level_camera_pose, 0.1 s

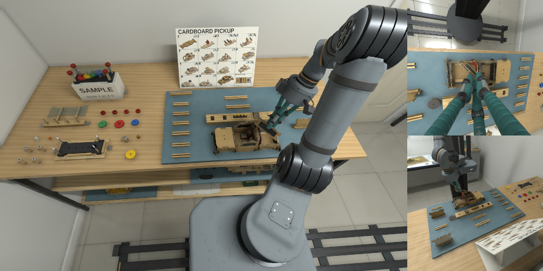R 265 609 447, -30 94 -15, -62 -31 -72, 9. Base. Camera 776, 0 84 54, 100 0 0
R566652362470594485438469428009 B500500500

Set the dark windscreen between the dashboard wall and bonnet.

R553653362460591486427460444007
